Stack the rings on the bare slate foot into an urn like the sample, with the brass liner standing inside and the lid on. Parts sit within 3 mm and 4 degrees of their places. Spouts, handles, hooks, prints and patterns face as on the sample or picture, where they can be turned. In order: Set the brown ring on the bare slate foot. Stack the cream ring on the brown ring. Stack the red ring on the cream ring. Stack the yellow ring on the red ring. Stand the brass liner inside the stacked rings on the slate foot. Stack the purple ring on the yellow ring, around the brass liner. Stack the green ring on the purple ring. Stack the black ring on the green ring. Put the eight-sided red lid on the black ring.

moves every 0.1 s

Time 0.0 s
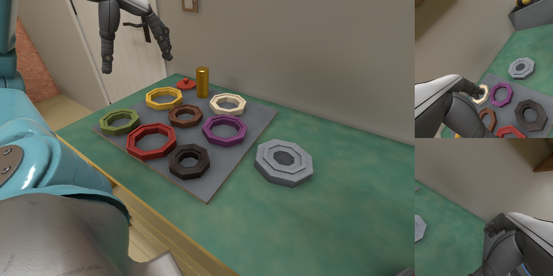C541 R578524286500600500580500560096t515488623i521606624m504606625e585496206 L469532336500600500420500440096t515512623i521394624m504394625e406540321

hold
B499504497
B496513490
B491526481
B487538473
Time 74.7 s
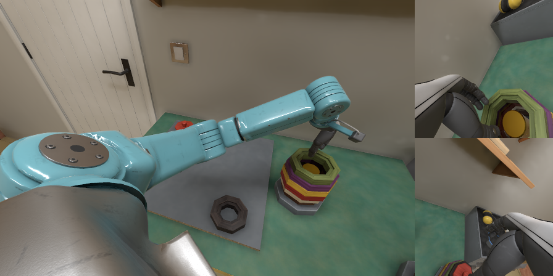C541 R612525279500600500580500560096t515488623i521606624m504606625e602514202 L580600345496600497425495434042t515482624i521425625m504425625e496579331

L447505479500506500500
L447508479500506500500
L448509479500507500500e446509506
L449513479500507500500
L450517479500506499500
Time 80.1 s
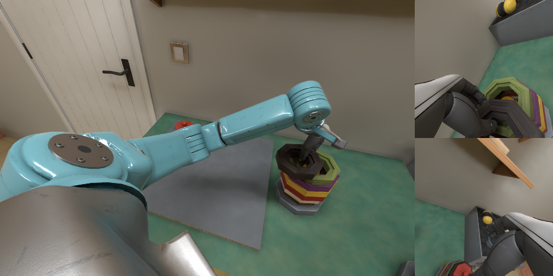C541 R612525279500600500580500560096t515488623i521606624m504606625e602514202 L576600343498600498424498435023t515472625i521434625m505434625e490583332

L548498519501496499500
L539501515
L527504511
L515505507
L506504503
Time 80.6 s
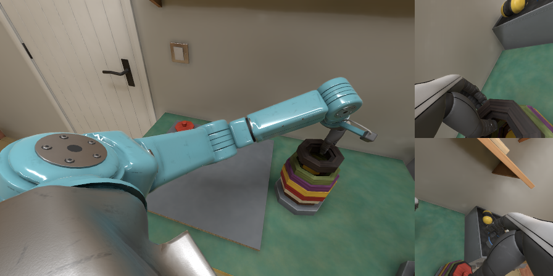C541 R612525279500600500580500560096t515488623i521606624m504606625e602514202 L592601349499600499426498433023t515472625i521434625m505434625e505576327

hold
hold
hold
L500505500499499501500
L499510500498499503500
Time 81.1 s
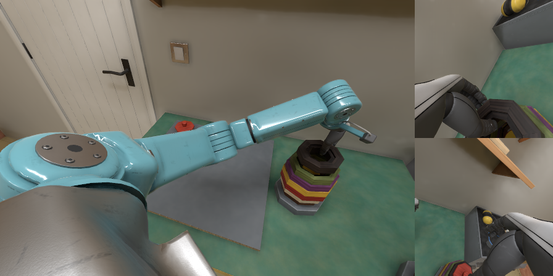C541 R612525279500600500580500560096t515488623i521606624m504606625e603514202 L592602349498600498426498432023t515472625i521434625m505434625e505577327

L500512500
L500510500499500501500
L500509500
L500507500
L500504500
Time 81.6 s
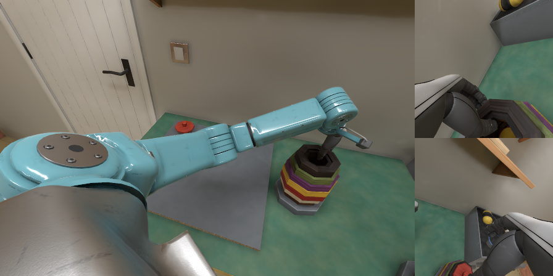C541 R612525279500600500580500560096t515488623i521606624m504606625e603514202 L592607349497600497427496432023t515472625i521435625m505434625e505578326

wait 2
Lt501487496i500507498m500505498
L499501500t499500500i500501500m500501500
Lt500501500i500499500m500499500
L500500500t500501500i500498500m500498500
Lt500501500i500497500m500497500
L500499500t500502500i500497500m500497500
L500492500t500507499i500492500m500494500
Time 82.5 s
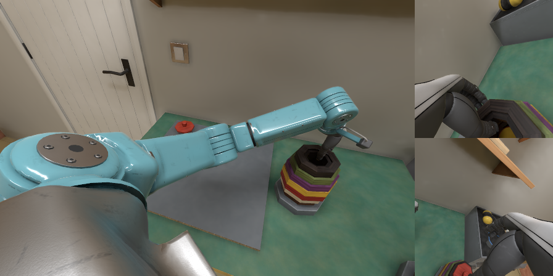C541 R612525279500600500580500560096t515488623i521606624m504606625e603514202 L592607349497600497427496432030t515476625i521432625m505431625e505578326

L498483501t500505499
L491475506i500497500
L481472514500499500500e488489515
L469482523501497500500
L459496530502495499500
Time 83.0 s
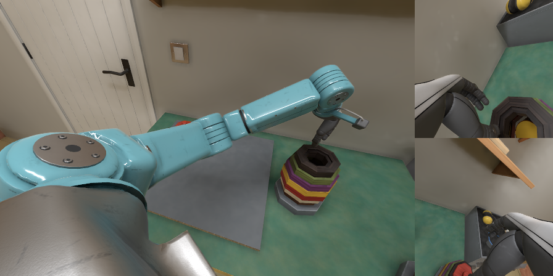C541 R612525279500600500580500560096t515488623i521606624m504606625e602514202 L584596354497600498428496431039t515480624i521426625m505426625e500574331

L455508533502492499500
L455512533503491499500
L456514532503490499500
L456515532503490499500
L456515532503490499500
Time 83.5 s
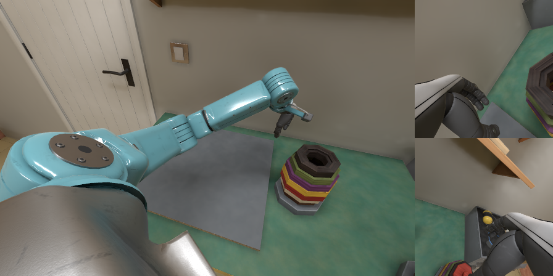C541 R612525279500600500580500560096t515488623i521606624m504606625e602514202 L561602371500600503440502420039t515480624i521426625m505426625e479580337

L455515532504490499500
L456515532504490498500e459500503
L456515531503490498500
L456515531503490499500
L456515532503490499500
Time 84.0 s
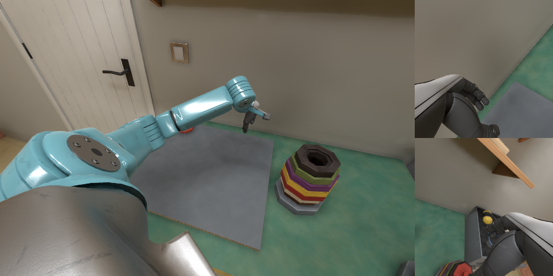C541 R612525279500600500580500560096t515488623i521606624m504606625e602514202 L537609388502600509456509411039t515480624i521426625m505426625e458580338

L456516532504490499500
L456516532504490499500
L456515532503491499500
L456515532503490498500
L456515532504490498500
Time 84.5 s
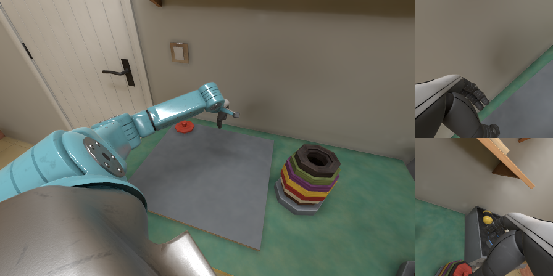C541 R612525279500600500580500560096t515488623i521606624m504606625e602514202 L514618406502599515472515405039t515480624i521426625m505426625e444577336

L456515532504490499500e484494497
L456515532504490499500e488494498
L456515532504490499500
L457516531503491499500
L457516531503492499500
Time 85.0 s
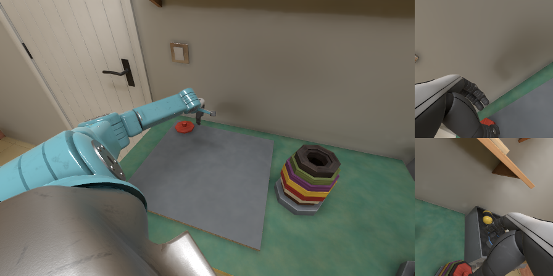C541 R612525279500600500580500560096t515488623i521606624m504606625e603514202 L491626423501598521490521403039t515480624i521426625m505426625e439576335

L459517530502494499500
L463516527
L473514520501499500500
L483510513
L492506506
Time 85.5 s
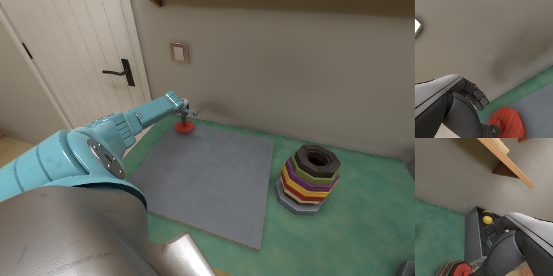C541 R612525279500600500580500560096t515488623i521606624m504606625e603514202 L474633435501597523495523403039t515480624i521426625m505426625e442577336

L497502502
hold
hold
L501504500
L501509500
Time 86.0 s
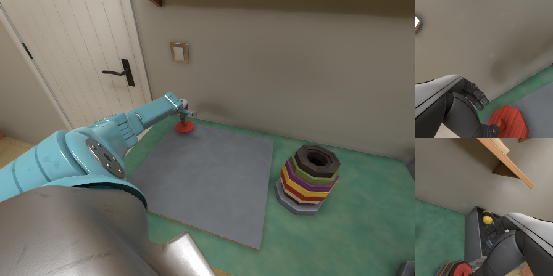C541 R612525279500600500580500560096t515488623i521606624m504606625e603514202 L473635436501597524495524403039t515480624i521426625m505426625e443577336

L501514500501499500500
L501516500
L501516500
L500512500
L500507500
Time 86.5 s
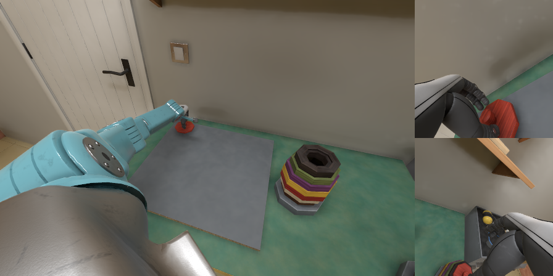C541 R612525279500600500580500560096t515488623i521606624m504606625e602514202 L474642436501597524496524403039t515480624i521426625m505426625e448580335

hold
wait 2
Lt500495500i500504500m500505500
Lt500490500i500510500m500511500
Lt500489500i500510500m500512500
Lt500491500i500509500m500505500
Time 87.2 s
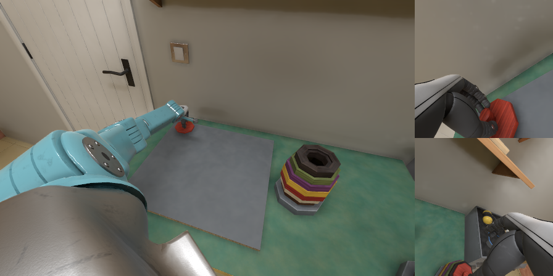C541 R612525279500600500580500560096t515488623i521606624m504606625e603514202 L474642436501597524496524403023t515473624i521435625m505435625e448580335

Lt500503501i500504501m499500500
Lt500501500i500499500m500502499
Lt501491497i499504498m500506498
Lt502480494i499510496m500508497
Lt503475492i499514495m500509497
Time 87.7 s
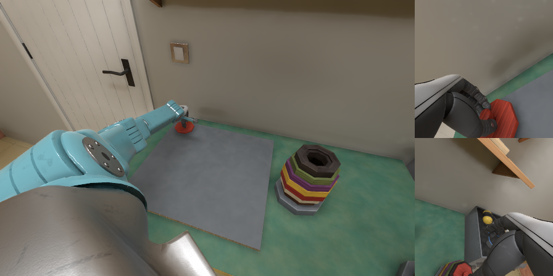C541 R612525279500600500580500560096t515488623i521606624m504606625e603514202 L474642436501597524496524403019t515471624i521438625m504436625e448580335

Lt502477492m501510496
L500495500t501484495i500509497m501508497
L500488500t501485495
L504478497500501500500
L512469490
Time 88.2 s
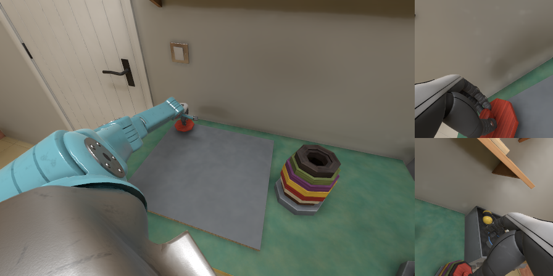C541 R612525279500600500580500560096t515488623i521606624m504606625e603514202 L474638435501597524496524403018t515470624i521439624m504436625e445579335

L522465481500503500500t501482494i499510497m500509497
L532470472499506500500t501479493i499511496m500510496e477486498
L538476467499510501500t501477492i499513495m500511496
L540479465499514501500
L540481464499516500500t502476492m501511496
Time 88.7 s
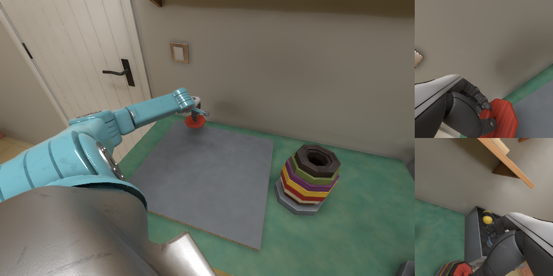C541 R612525279500600500580500560096t515488623i521606624m504606625e602514202 L491623421503597524482524405017t515470624i521440624m503437625e434573334

L541482464498517500500
L541482464498518500500
L541481465499518500500
L541481465499517500500
L541481465499517500500
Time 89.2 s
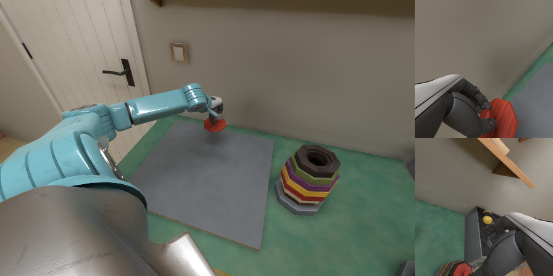C541 R612525279500600500580500560096t515488623i521606624m504606625e603514202 L512613402509597520454522414017t515470624i521440624m504437625e433569335

L541482465499517501500
L541482465499517501500
L541481465499517500500
L541481465498517500500
L541481466498517500500t501476492i499512496
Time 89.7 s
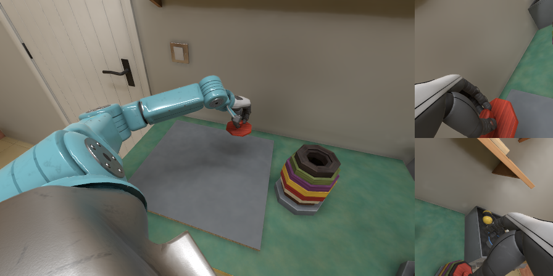C541 R612525279500600500580500560096t515488623i521606624m504606625e603514202 L534603384513598515430520432017t515470624i521440624m504437625e441572338

L541482465499517500500
L541482465499517500500
L541481465499517501500
L541481466499516501500t500477492
L541482465499516500500
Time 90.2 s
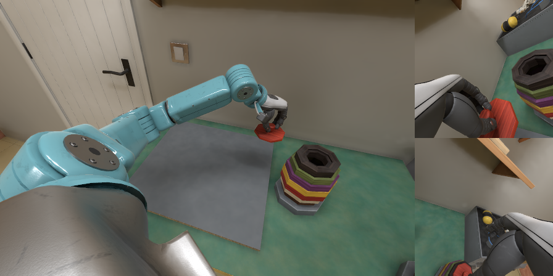C541 R612525279500600500580500560096t515488623i521606624m504606625e602514202 L556594365516598509412518456017t515470624i521440624m504437625e459575340

L541483465499516500500t500478492i499511496
L541485465499515500500
L541490465499512500500
L540496466500507500500
L532503472500504500500
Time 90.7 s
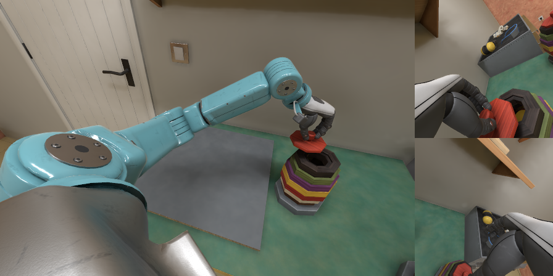C541 R612525279500600500580500560096t515488623i521606624m504606625e602514202 L578588346516599504404517478017t514470624i521440624m504437626e481575338

L521508482
L510508491
L504505497
hold
hold
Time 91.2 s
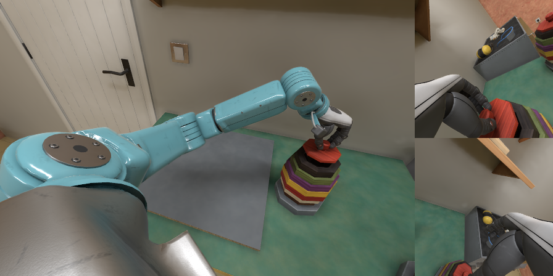C541 R612525279500600500580500560096t515488623i521606624m504606625e602514202 L584591341517599503404517479017t514470624i521440624m504437626e486577336

hold
L499504499500499499500
L499508498501499499500
L499509498
L500509499501500499500
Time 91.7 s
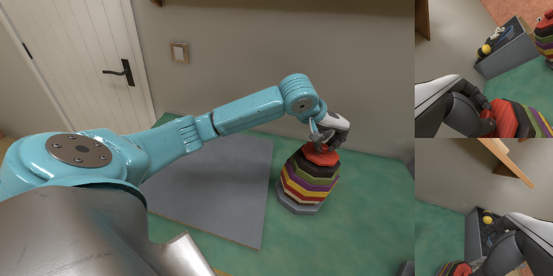C541 R612525279500600500580500560096t515488623i521606624m504606625e602514202 L583594340518598505404518478017t514470624i521440624m504437626e485579336

L500508499
L500507500
L500506500
L500506500t501479492i499510496
hold
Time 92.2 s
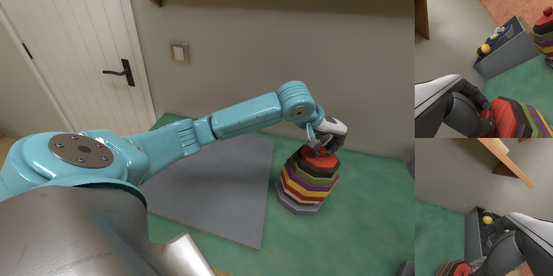C541 R612525279500600500580500560096t515488623i521606624m504606625e603514202 L584596340519598505404519479017t514470624i521440624m504437625e484580335

hold
L500503500t502477492i499511496m501512495
hold
Lt501482494i500509497m501509496
L500502500t500494498i500503499m500503499
L500501500t500501500i500499500m500499500
Lt500501500i500498500m500499500
L500500500t500501500i500498500m500498500
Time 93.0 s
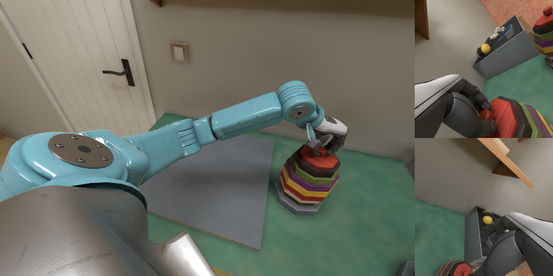C541 R612525279500600500580500560096t515488623i521606624m504606625e603514202 L584597340518598505404519478021t514472624i521438624m503435625e484580335

Lt500502500i500498500m500498500
L500498500t500505500i500494500m500494500
L500493500t501510500i500488501m500489500
L499485500t501512500i500486501m500488500
L496473499i500489501
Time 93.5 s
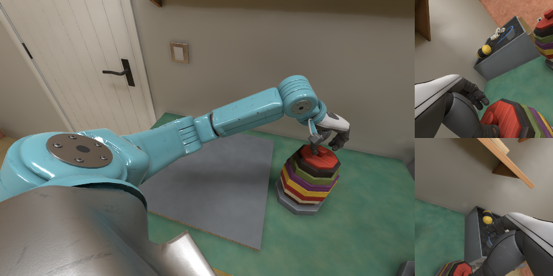C541 R612525279500600500580500560096t515488623i521606624m504606625e602514202 L583592340518598505404519478045t515483624i521425625m503423625e485579335

L490465498e500483510
L476469495m501499500
L461480492
L455490491
L457496491
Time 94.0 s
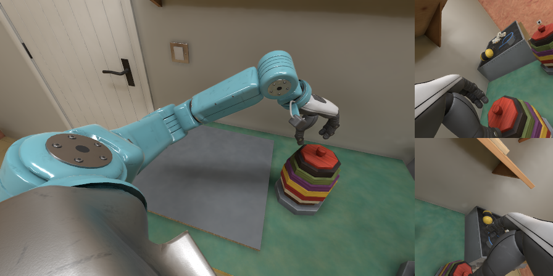C541 R612525279500600500580500560096t515488623i521606624m504606625e603514202 L567580337519598505404520478050t515486624i521421626m504421625e475574340

L467499493
L479500495
L490500498
hold
hold
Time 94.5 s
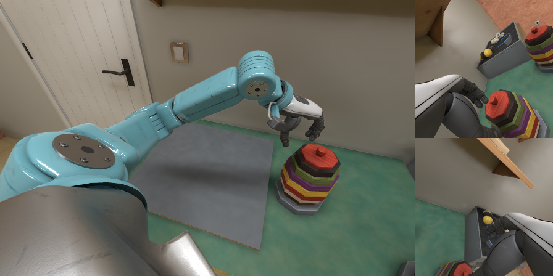C541 R612525279500600500580500560096t515488623i521606624m504606625e602514202 L559580335519598505404519478050t515486624i521421626m504421625e465573341

hold
hold
hold
hold
hold
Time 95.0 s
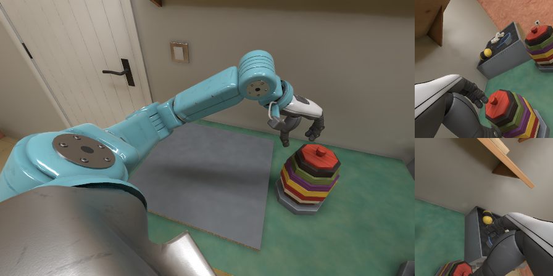C541 R612525279500600500580500560096t515488623i521606624m504606625e602514202 L559580335518598505404519478050t515486624i521421626m504421625e465573341

hold
hold
hold
hold
hold
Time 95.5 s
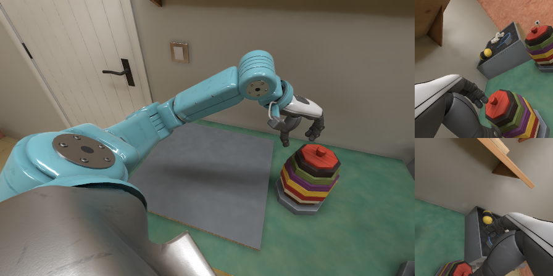C541 R612525279500600500580500560096t515488623i521606624m504606625e602514202 L559580335518598505404519478050t515486624i521421626m504421625e465573341

done
